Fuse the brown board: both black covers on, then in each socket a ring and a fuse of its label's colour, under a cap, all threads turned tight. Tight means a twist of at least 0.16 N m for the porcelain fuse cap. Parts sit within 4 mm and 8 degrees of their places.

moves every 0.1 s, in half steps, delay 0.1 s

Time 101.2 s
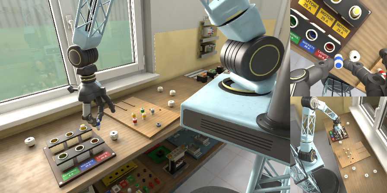C525 R445598408501600501529499596016t500479676i530595676m500518678r470596676e508436381

R434508435
R452512451498498502500
R470514470
R487508488
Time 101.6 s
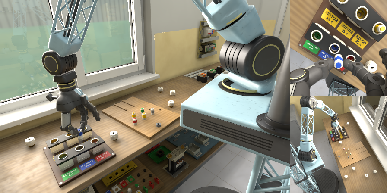C525 R431599394501600500528499596016t500479676i530595676m500518678r470596676e502442373

R497502496
hold
hold
hold
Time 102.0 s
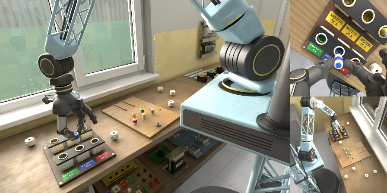C525 R429601392500600500528500596016t500479676i530595676m500518678r470596676e501443372

hold
R499512504
R499528506
R499546506
